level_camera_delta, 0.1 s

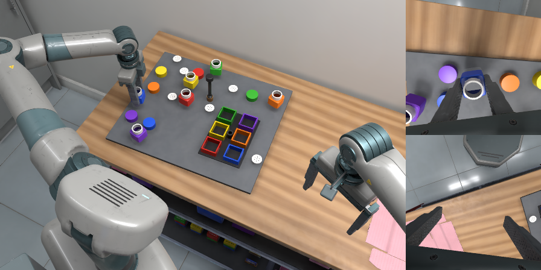R 274 860 373, 0 100 0, -59 0 81, 128. L -258 1086 901, 0 100 0, 19 0 98, 43. Base. Camera 1958, -2 83 56, 100 2 0

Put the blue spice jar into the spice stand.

R500500500 L534472477500502500494 B500500500
